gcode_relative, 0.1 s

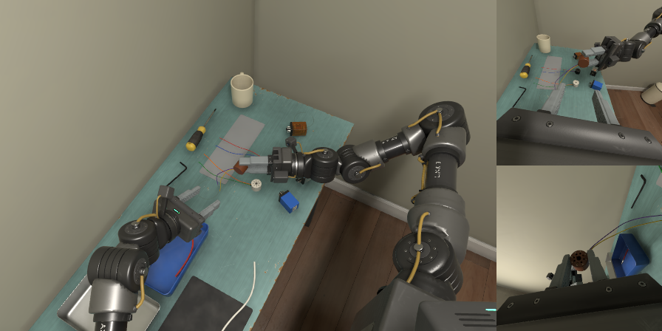R 521 -368 214, 87 49 2, 7 -7 -100, 31. L 549 -229 235, -13 -89 -44, -99 15 -2, 52. Camera 256 94 1033, 26 -48 -84, -88 -48 0

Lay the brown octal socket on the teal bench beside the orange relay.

T1 G91 G1 X-2.9 Y-12.0 Z-2.0 A-3.7 B-0.7 C1.1 S0.0
T2 G91 G1 X1.9 Y9.7 Z1.2
